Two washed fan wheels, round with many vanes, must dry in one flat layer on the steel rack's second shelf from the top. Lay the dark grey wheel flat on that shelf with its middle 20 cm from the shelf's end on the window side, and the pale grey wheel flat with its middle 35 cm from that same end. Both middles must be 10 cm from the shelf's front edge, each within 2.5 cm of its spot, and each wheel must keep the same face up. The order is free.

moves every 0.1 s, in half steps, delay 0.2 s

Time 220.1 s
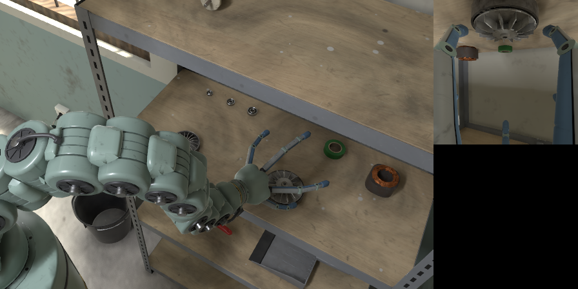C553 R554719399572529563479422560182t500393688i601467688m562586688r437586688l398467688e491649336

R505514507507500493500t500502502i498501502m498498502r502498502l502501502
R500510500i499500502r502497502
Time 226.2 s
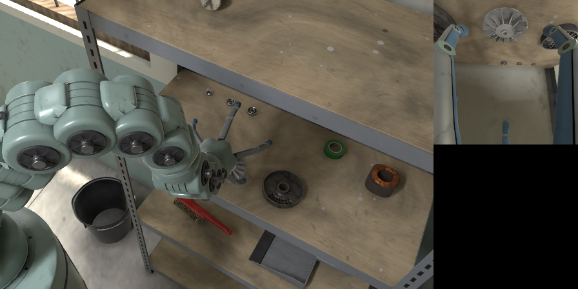C553 R513714411524564573462437568182t500393687i602467687m563587687r437587688l398467688e481614342

R498492488481500506500i504499497l496499497
R497496494m503504497r497504497
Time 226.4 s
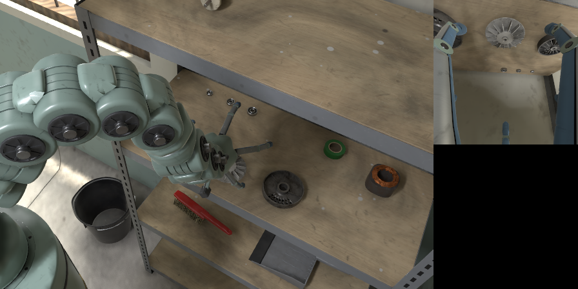C553 R513713408522571566463443574182t500390686i604466686m564588686r436588686l396466686e478608345

Ri502499499
Rl499500499
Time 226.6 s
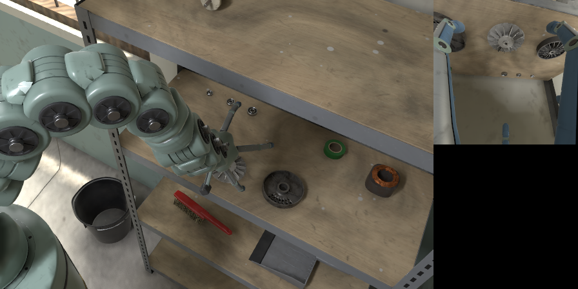C553 R512713408521574564464445576182t500387683i607465683m566591684r434591684l393465684e477606347

hold
hold
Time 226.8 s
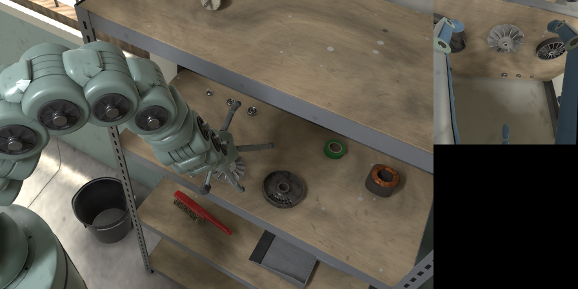C553 R512713408521574563464446576182t500387683i608465683m567592683r433592683l392465684e476606347

R500500500
hold
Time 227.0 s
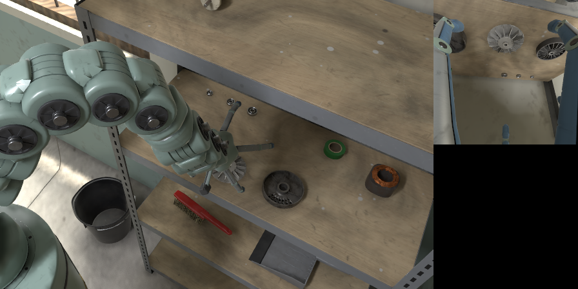C553 R512713408521574563464446576182t500387683i608465683m567592683r433592683l392465683e476606347

hold
hold
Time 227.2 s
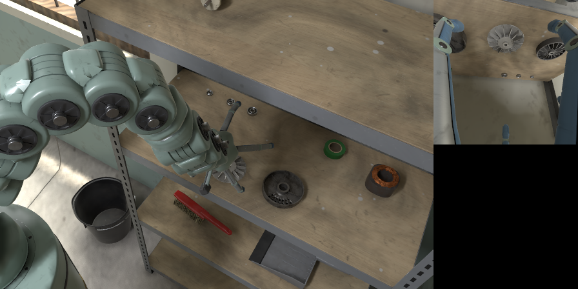C553 R512713408521574563464446576182t500387683i608465683m567592683r433592683l392465683e476606347

hold
hold
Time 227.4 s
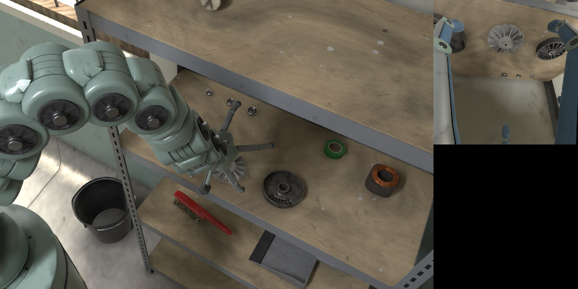C553 R512713408521574563464446576182t500387683i608465683m567592683r433592683l392465683e476606347

done
